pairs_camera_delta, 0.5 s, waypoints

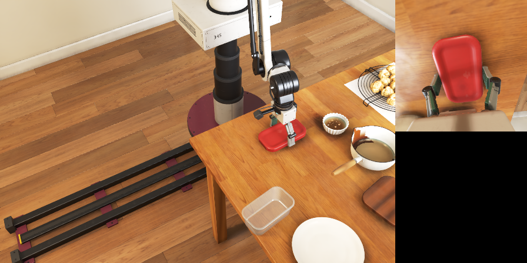R 309 10 1445, 13 65 75, -46 -63 63, 95. Camera 1107, -8 -67 -73

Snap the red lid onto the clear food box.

position x=-1 y=-5 z=-5 rotation rx=+0.1 ry=-0.1 rz=+0.0 grip=-11
